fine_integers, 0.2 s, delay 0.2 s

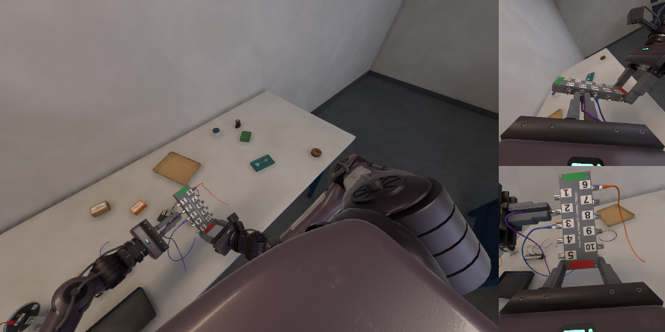R 400 -83 175, 81 36 -45, 30 -93 -21, 60. L 466 -8 254, 29 -93 -20, -81 -13 -58, 7. Camera 116 -46 846, 50 -38 -78, -60 -80 0
39987,-8265,17482,-24134,-2239,-14074,5951,46569,-798,25427,12679,-17597,16789,682

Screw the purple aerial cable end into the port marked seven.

40325,-8763,17636,-23973,-3120,-14349,4956,44382,1969,27601,9860,-21036,18737,0
